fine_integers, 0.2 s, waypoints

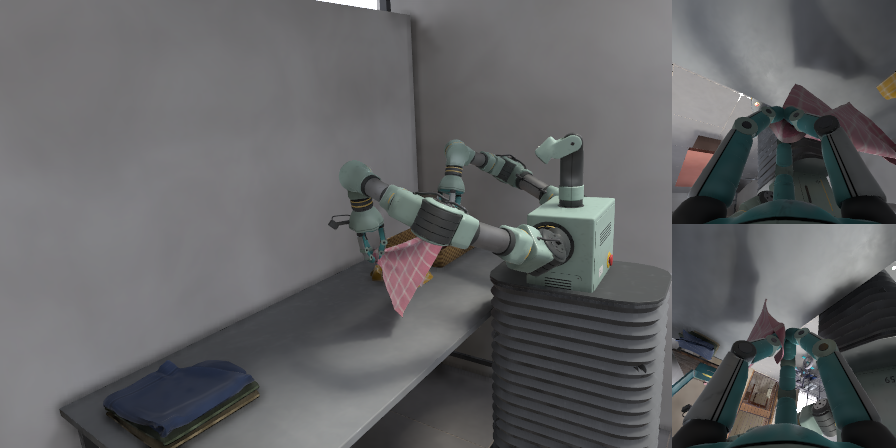R 437 -49 1077, 0 38 -93, -99 -10 -4, 0, tips 0 -5 147, 9 3 149, 2 5 144. L 437 412 1076, 0 -21 -98, 90 -43 9, 0, tips 0 8 148, 6 -4 149, -7 -4 148. Base. Camera -325 1475 1492, 62 -75 -24, -78 -62 -8
43743,-4864,107730,-21070,18933,3709,0,0,-489,14739,946,348,14914,226,494,14366,43687,41184,107580,25084,15667,-1682,0,0,764,14790,622,-384,14912,-744,-383,14788,0,0,0

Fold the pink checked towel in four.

43869,-4768,106758,-21140,19007,3673,5569,0,3097,11848,-3386,-1932,10289,3267,-1873,10671,43820,41308,106352,25132,15694,-1601,5693,0,-2842,11943,-3550,2091,10237,3457,2020,10385,-3,9,3
